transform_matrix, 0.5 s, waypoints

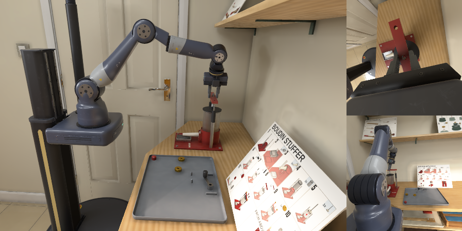R 648 113 267, 0 34 -94, 100 0 0, 28. Base. Camera 506 -1006 546, -5 94 -33, 100 6 2
matrix: -0.001 1.000 -0.001 0.648 0.940 0.001 0.340 0.113 0.340 -0.001 -0.940 0.267; gripper: 0.028
base: 0.000 0.000 0.000

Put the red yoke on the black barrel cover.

matrix: -0.001 1.000 -0.001 0.647 0.940 0.001 0.340 0.113 0.340 0.000 -0.940 0.260; gripper: 0.000
